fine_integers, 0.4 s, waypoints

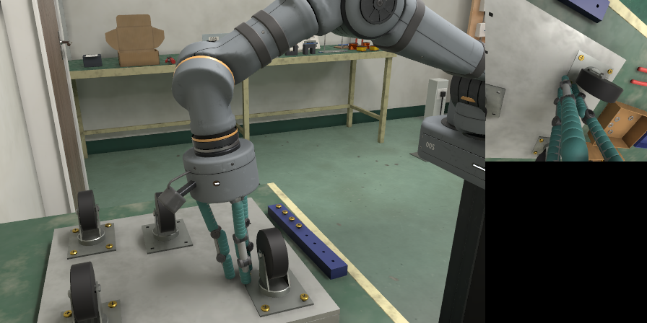R 607 119 827, -13 5 -99, -92 36 13, 19. Base. Camera 754 651 1215, -26 -90 -36, -96 29 -2
60672,11922,82652,17220,-25281,-1694,1945,0,0,0

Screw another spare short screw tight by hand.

60566,12592,82606,24485,-17802,-1186,1948,3,-58,-1
